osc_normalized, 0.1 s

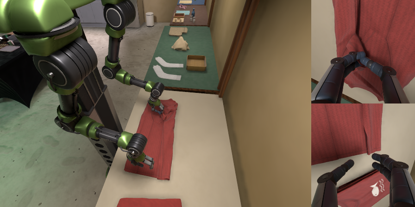R 255 -246 916, 38 0 -93, 93 -1 38, 42, tips 0 -30 145, 12 29 147, -12 29 146. L 262 186 869, 32 0 -95, -95 0 -32, 0, tips 0 1 141, 12 -3 143, -12 -7 145. Base. Camera 399 -549 1748, -15 68 -72, 98 17 -5

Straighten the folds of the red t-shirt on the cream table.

[0.000, 0.000, 0.000, 0.000, 0.000, 0.000, 0.34, 0.000, 0.000, 0.000, 0.000, 0.000, 0.000, 0.000, 0.000, 0.000, -0.038, 0.003, -0.011, -0.006, -0.030, 0.000, 1.00, 0.000, 0.000, 0.000, 0.000, 0.000, 0.000, 0.000, 0.000, 0.000, 0.000, 0.000, 0.000]
